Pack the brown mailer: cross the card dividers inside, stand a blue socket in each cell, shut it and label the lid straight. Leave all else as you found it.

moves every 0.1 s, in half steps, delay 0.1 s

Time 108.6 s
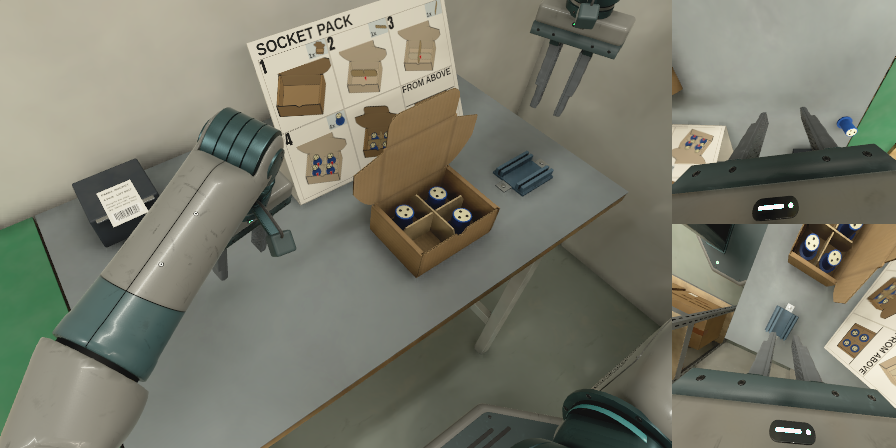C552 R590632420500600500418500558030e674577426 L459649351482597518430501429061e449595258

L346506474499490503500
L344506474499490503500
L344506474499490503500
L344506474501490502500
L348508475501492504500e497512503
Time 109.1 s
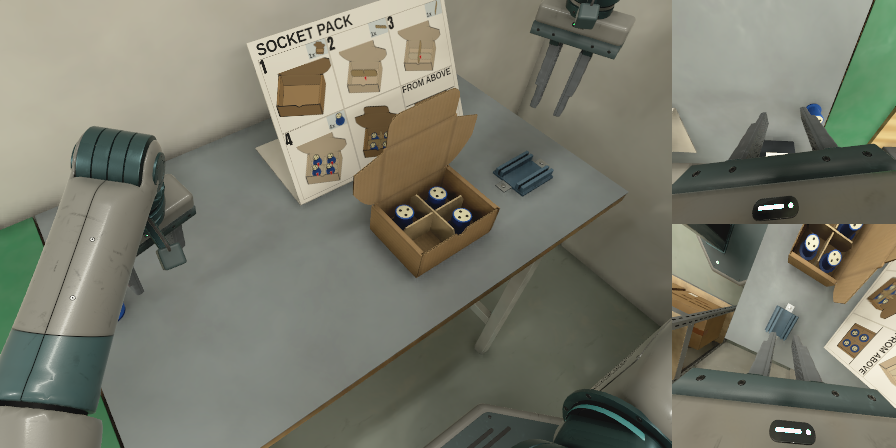C552 R589632420500600500418500558030e674577426 L429651346482597517434500425061e448601251

L368516479501492504500
L395526482
L434530491
L465528495
L487518500
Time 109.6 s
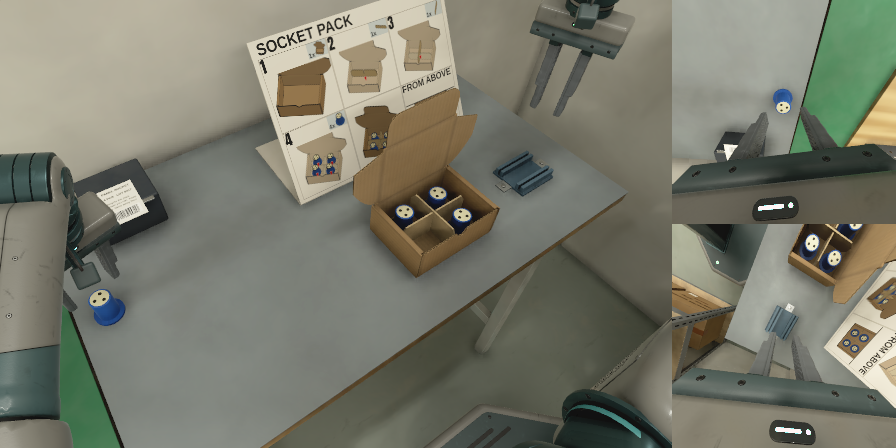C552 R589632420500600500418500558030e674577426 L406655342481597516437500422061e448604252

hold
hold
hold
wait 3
L505496503
hold
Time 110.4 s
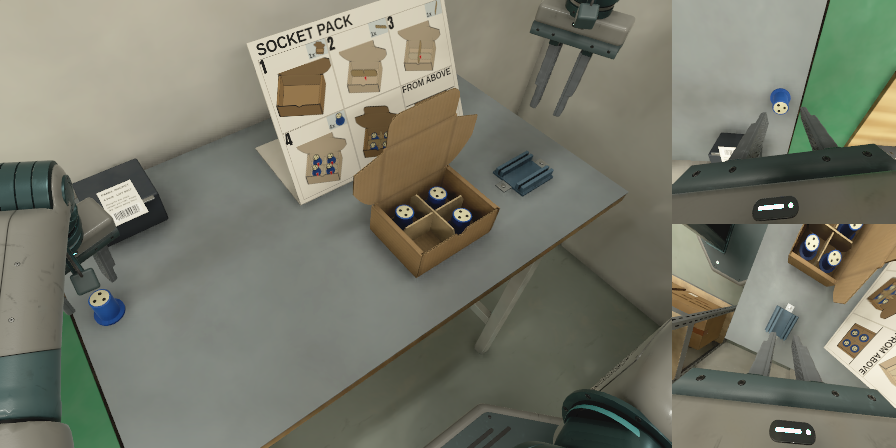C552 R589632420500600500418500558030e673577426 L405657342480597516437500422061e447606252

hold
hold
hold
L504516501
L504534501
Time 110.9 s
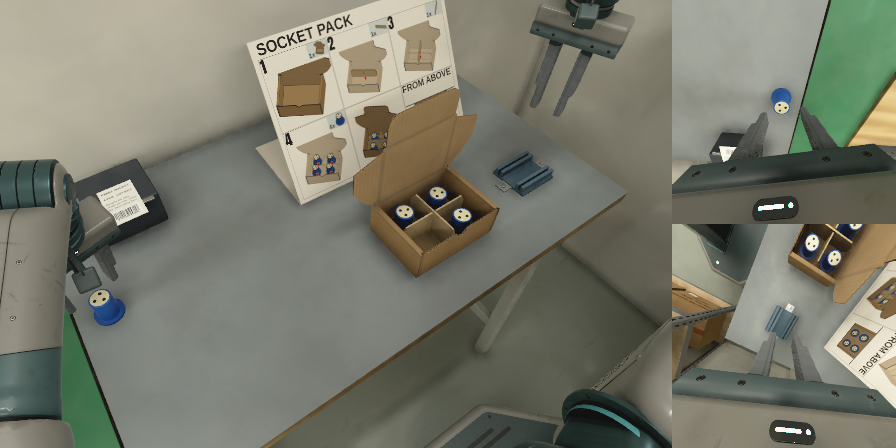C552 R589632420500600500418500558030e673577426 L406657342480597516437500422061e447605252

L505550503
L504554501
L504546501
L504534501
hold
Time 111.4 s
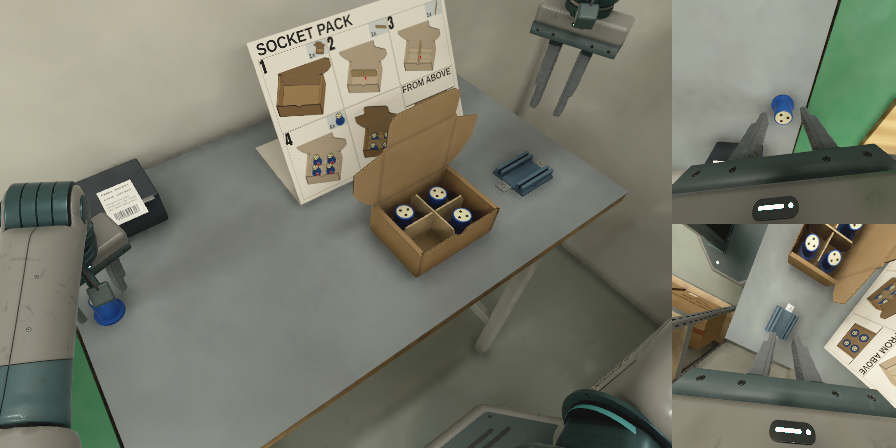C552 R589632420500600500418500558030e673577426 L406666343480597516437500422061e447609251

hold
hold
L502498499500500500462
hold
hold
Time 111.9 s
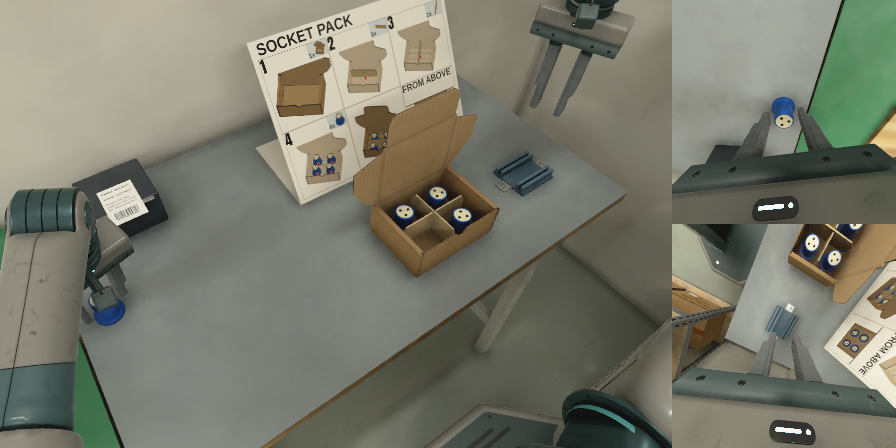C552 R589632420500600500418500558030e673577426 L406668343480597516437500422037e447610251

hold
L502494499
L502474499e502486506
L502446499e503474509
L504406499
L508378499
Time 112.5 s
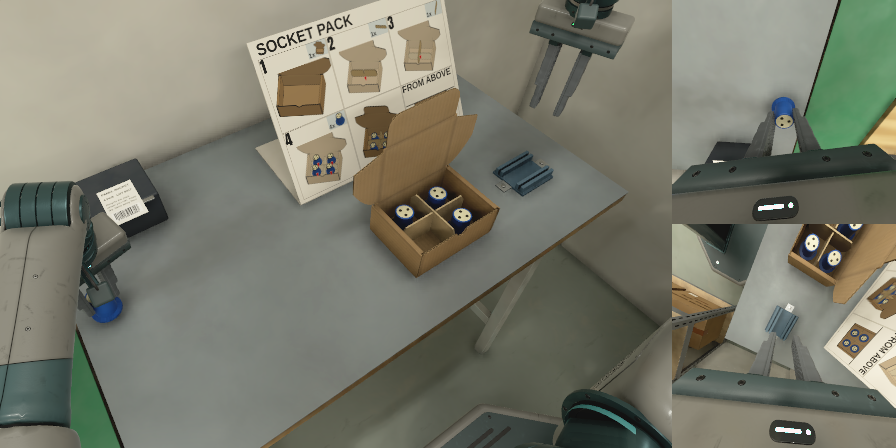C552 R589632420500600500418500558030e673577426 L406664343480597516437500422033e447608251

L527366504
L552372512500502500500
L589406521498504501500e511456513
L620442525498508501500e508464512
L640472529498508501500e508472510
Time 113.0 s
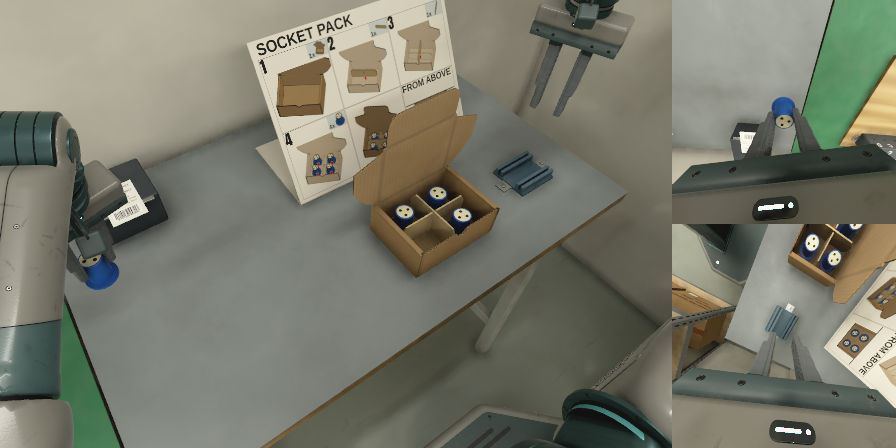C552 R589632420500600500418500558030e673577426 L414642345479596517437500423033e448600254

L650486532499510498500e505478515
L652492533499510498500e505476522
L655494535501510497500
L657494534499510498500
L657494534499510498500
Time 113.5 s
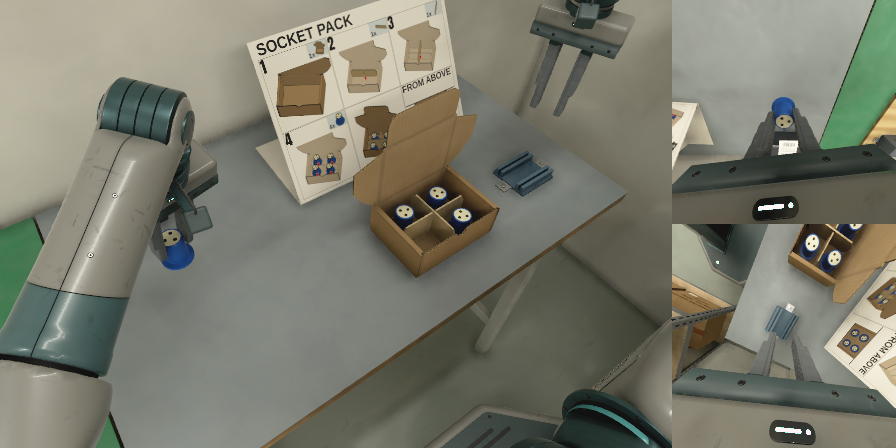C552 R589632420500600500418500558030e673577426 L442639351480596518432499427033e450595256

L654492533499510498500e510462556
L654494533499510498500e515456563
L654492533501510497500
L657494534501510497500
L655494535501510497500
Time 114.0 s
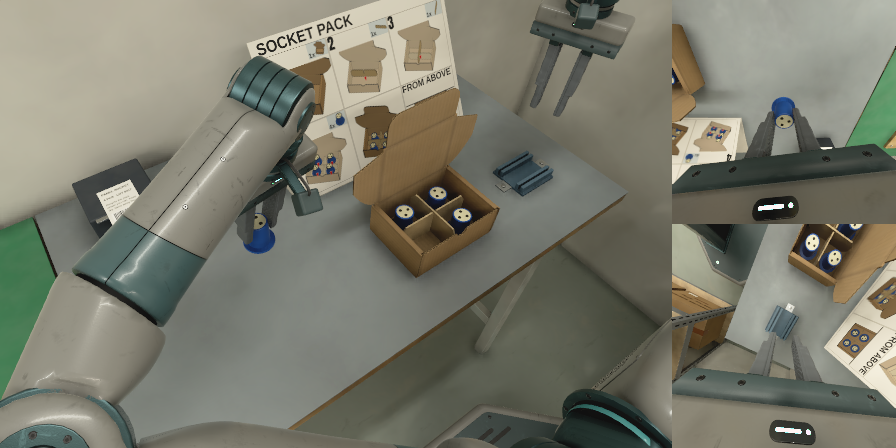C552 R590632420500600500418500558030e673577426 L472638358481596519427499431033e452587266

L655498535499510498500e533448592
L655502535499510498500e539446599
L655506535499510498500e545448603
L653514535499510498500e549454608
L651522536499510498500e554462617
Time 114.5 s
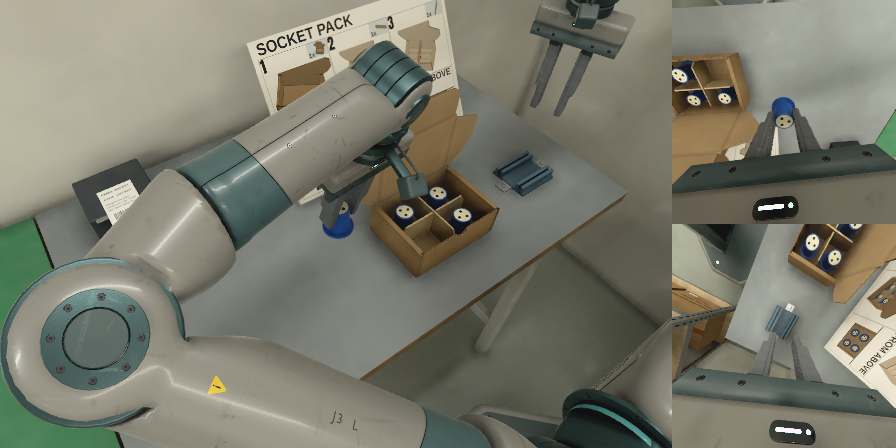C552 R590632420500600500418500558030e673577426 L501638365482596520423499436033e458577284

L647532537501510497500e559468620
L643538537501510497500e565474620
L627540533501508497500
L608536527501508497500
L578528520
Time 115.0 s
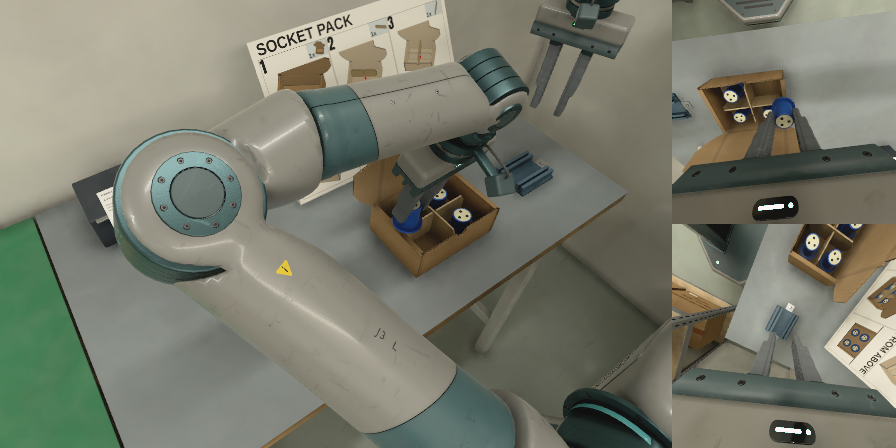C552 R590632420500600500418500558030e673577426 L529645372484597520420499441033e470569306

L552520512
L529510505
L515504501500502500500
hold
hold
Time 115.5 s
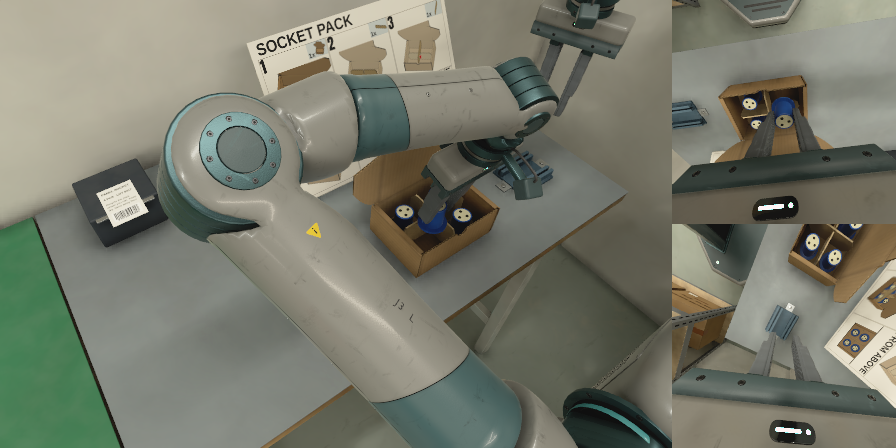C552 R590632420500600500418500558030e673577426 L537648374485597521418500442033e477569316

L499498498
hold
hold
hold
L499498496
L496498495
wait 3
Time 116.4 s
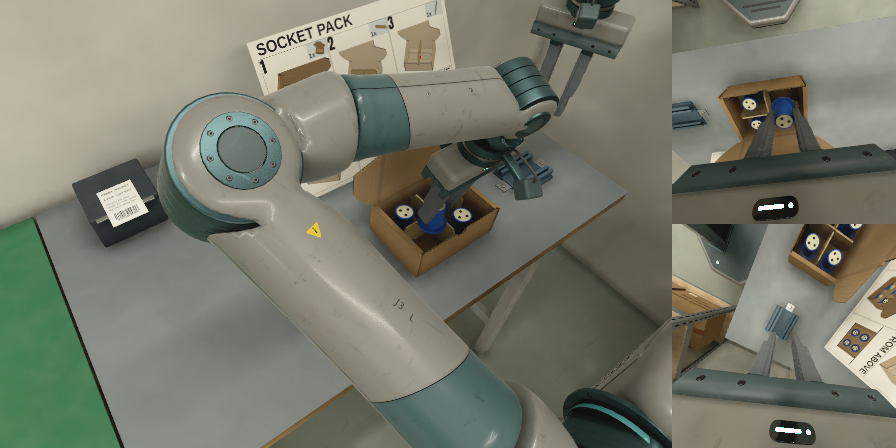C552 R590632420500600500418500558030e674577426 L537648374485597521418499443033e477569316

hold
L501516496
L501536496
L501566496
L501584496
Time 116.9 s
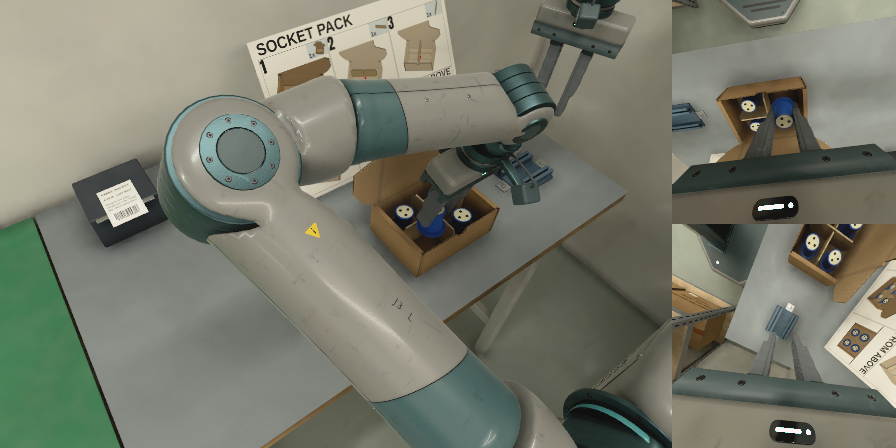C552 R590632420500600500418500558030e674577426 L537651374485597521418499443033e476570317

L501586496
L503574495
L501552496e496528520
L501536496502500499511e496518512
hold
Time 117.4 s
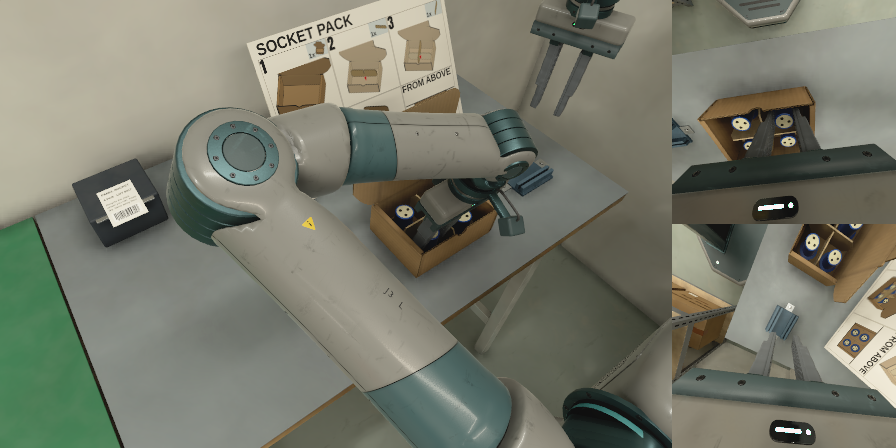C552 R590632421500600500418500558030e673577426 L537666374485597521418499443033e475577322

hold
hold
L499496498
L501478497
L499452498500502500500
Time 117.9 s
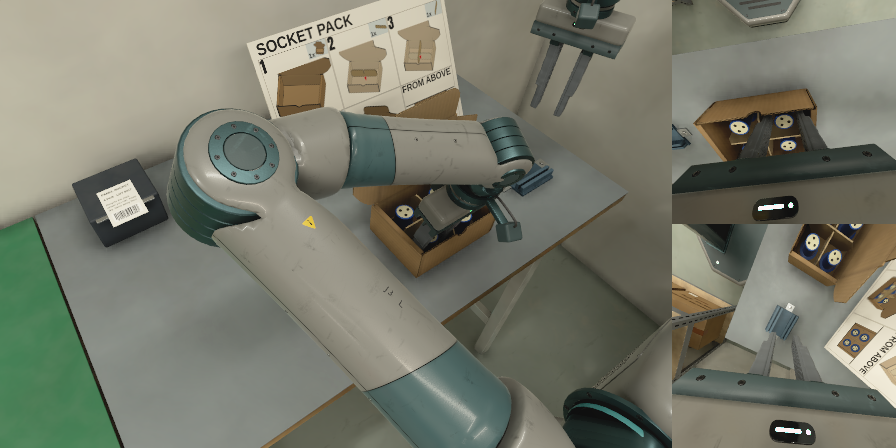C552 R590632420500600500418500558030e674577426 L537667374485596521418500443044e475578323

L495422497497508499500
L490402495496516499500
L483408493494528500500
L476426491492536501500
L469448489489544499500
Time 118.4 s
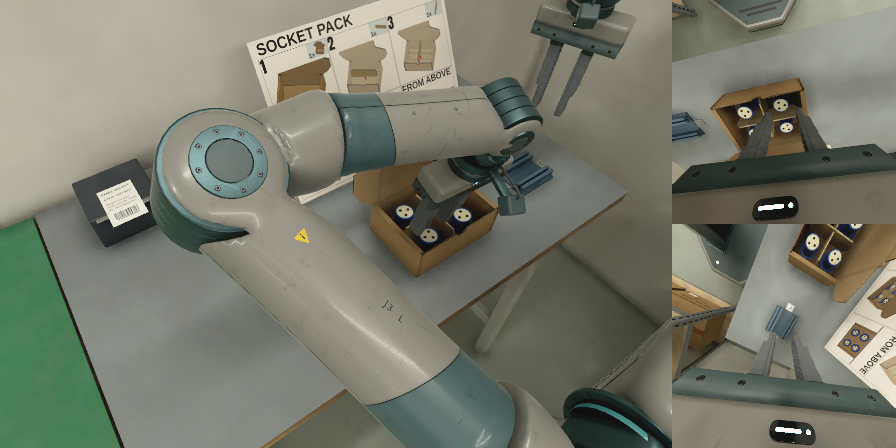C552 R590632420500600500418500558030e674577426 L536653373487597521413499450044e474573317

L467462490489546499487
L466468488489548499500
L466470488490548501500
L466470488490548501500e476518472
L467470490488548502500e480516477
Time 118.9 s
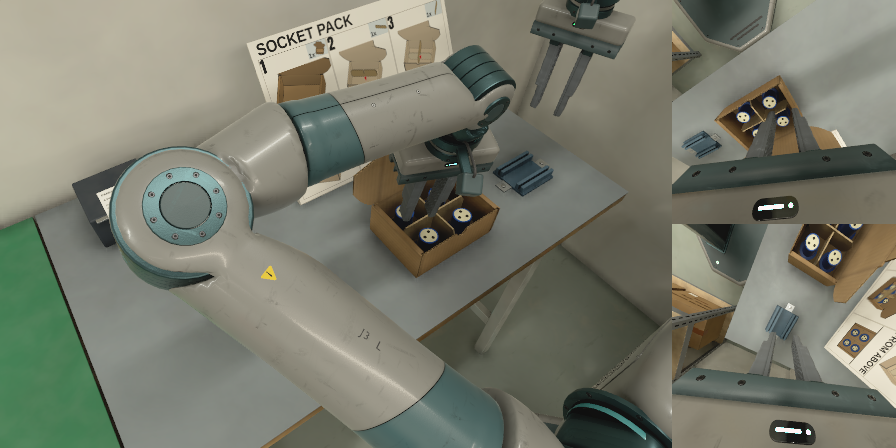C552 R590632420500600500418500558030e674577426 L529645372493598517402497480031e467576309

L467470490487548500500e480518479
L467472490487550500500e482520483
L466472488489550499500
L466472488490548501500
L466470488490548501500
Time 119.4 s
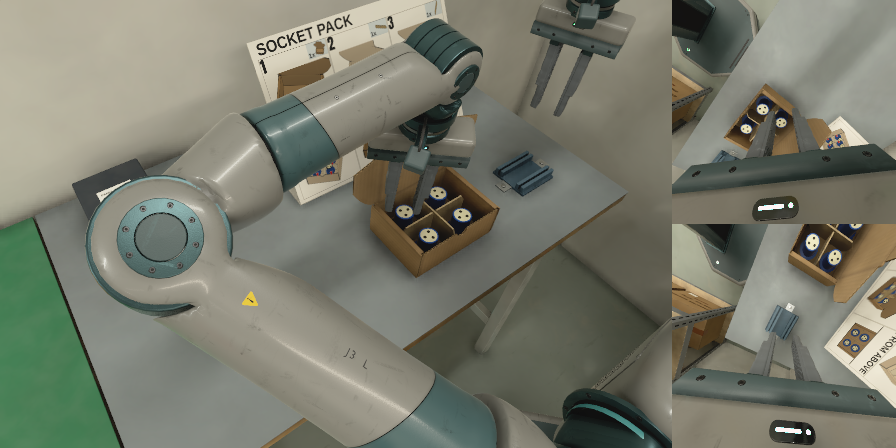C552 R590632420500600500418500558030e674577426 L523641370497599511401496510031e464579305

L466470488490548501500
L464470487489548499500
L466472488490548501500
L469476489490542501500
L476480491492536501500
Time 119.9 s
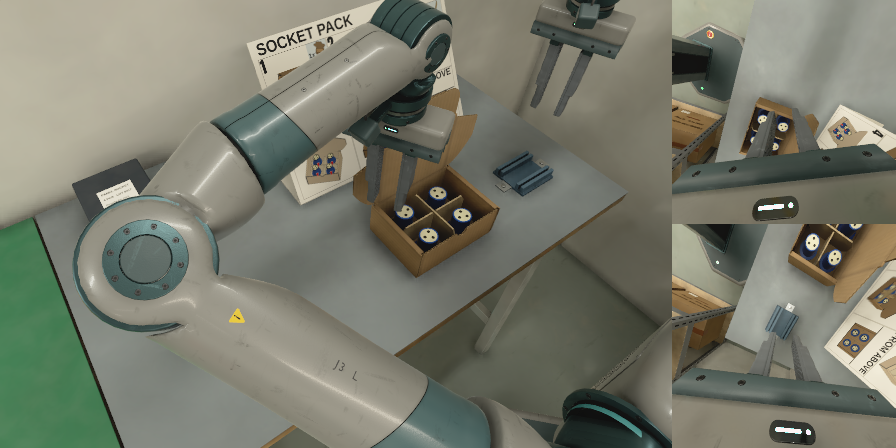C552 R590632420500600500418500558030e674577426 L516635368500600504410498544031e461582303

L483484493494526500500
L487488494496516501500
hold
L497496497498504501500
hold
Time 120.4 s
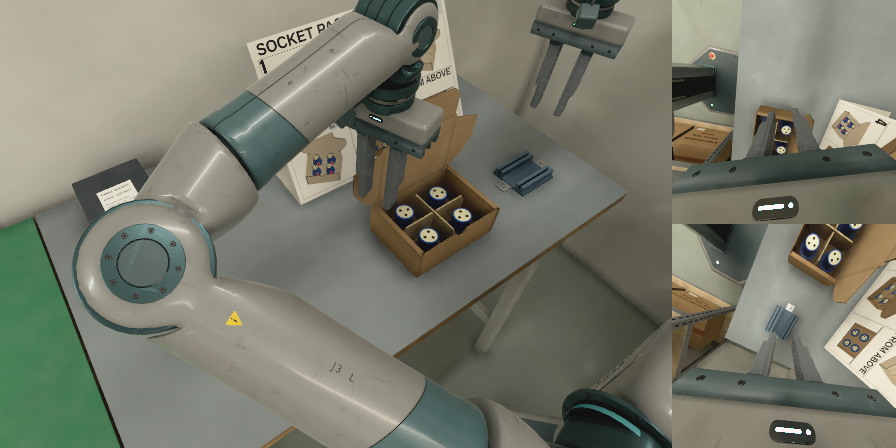C552 R590632420500600500418500558030e674577426 L513632367500600500418500557031e461583303

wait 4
L501498497
L503498497
hold
hold
hold
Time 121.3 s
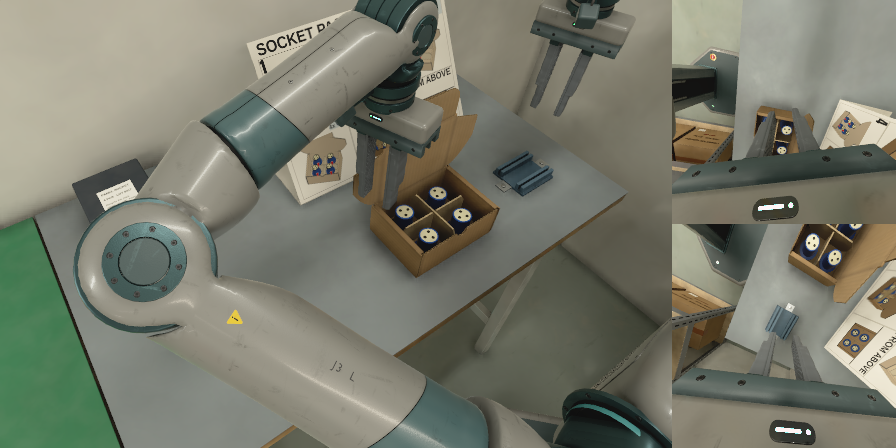C552 R590632420500600500418500558030e673577426 L513632367500600500418500557031e461583303

hold
B494504500
B483511500
B471520500
B460527500
B452533501
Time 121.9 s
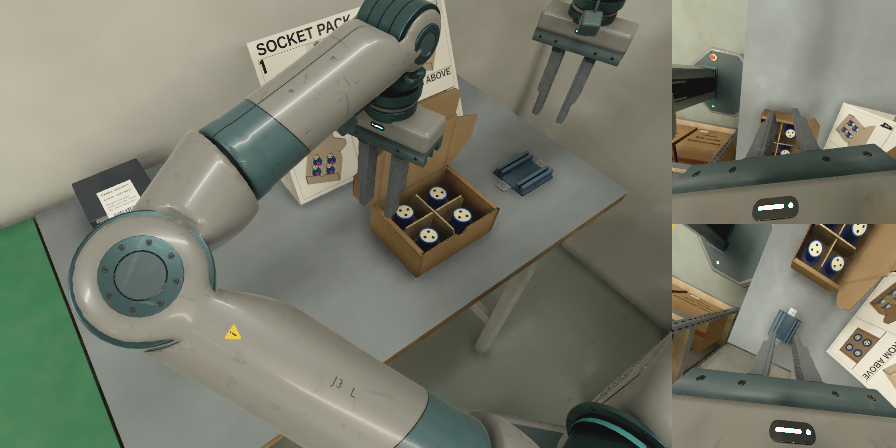C552 R590633417500600499418501558030e674577419 L513633364500600499418501557031e461583296

B448536501
B447536500
B449535500
B454531500
B462526501
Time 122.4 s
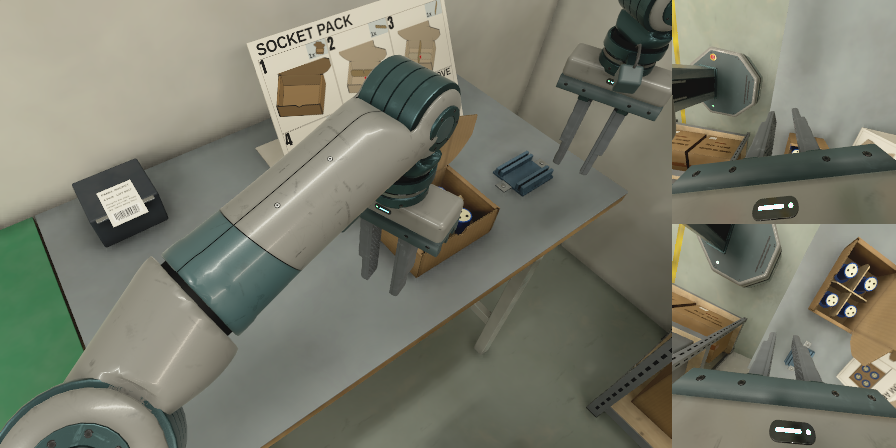C552 R590632382500600500418500558030e673577388 L513632329500600500418500557031e461583265

B472519500
B484511500
hold
hold
hold
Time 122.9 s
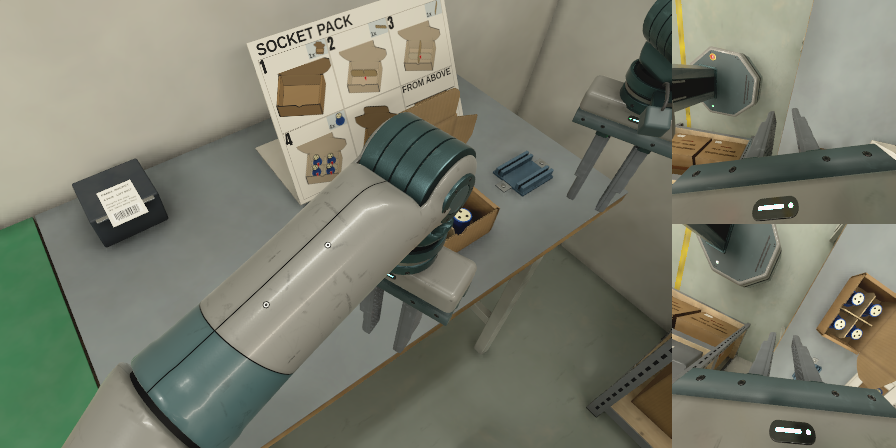C552 R589632366500600500418500557030e673577373 L513632313500600500418500557031e461584250

hold
hold
hold
hold
L500500500
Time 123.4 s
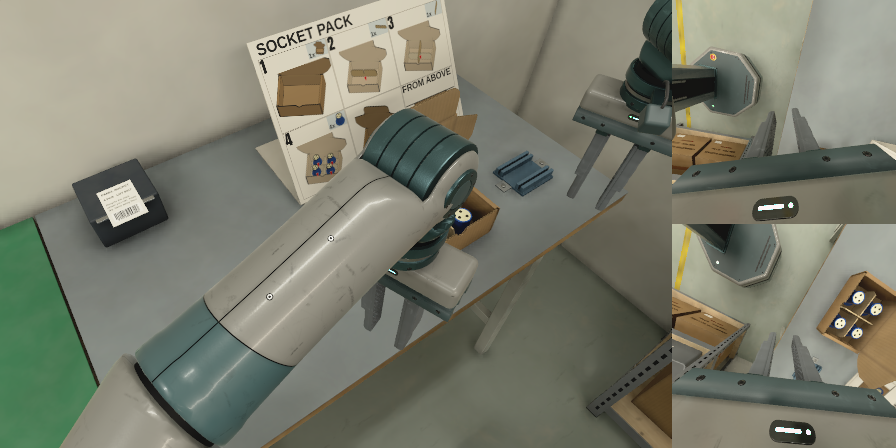C552 R590632367500600500418500557030e673577373 L513632314500600500418500557031e461583250

hold
hold
hold
R490494514500504500500 L498496520500504500500
R477492533500508500500 L496492546502508499500
R461488559498514501500 L494488582501512497500
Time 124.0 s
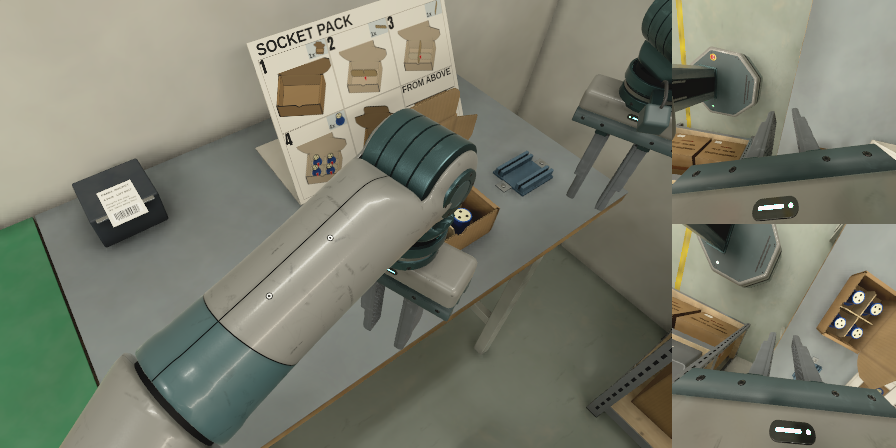C552 R589632368500600500418500558030e673577373 L513632314500600500418500557031e461583250

R448484578498518501500 L492484610501516497500
R438480592499520503500e435498509 L491482630501520497500
R434478600499522503500e427496508 L491478638504522499500e558502597
R431478603499522503500e418496506 L490480640504524499500e567488594
R429478604499524503500e410498507 L490478640504524499500e577478590
